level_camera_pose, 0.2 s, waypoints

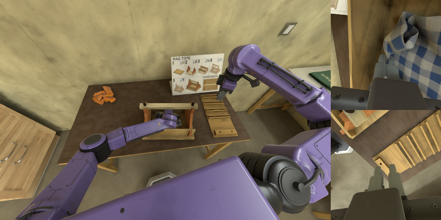R 279 422 383, 0 100 0, 39 0 92, 14. L 18 662 427, 0 73 68, 0 68 -73, 4. Base. Head -17 55. Camera 712, 0 82 58, 100 0 0
R570605346500600500539500592014 L504666357500573568500568427004 B500500500 E500500

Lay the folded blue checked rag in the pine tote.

L504665357500573568500568427015
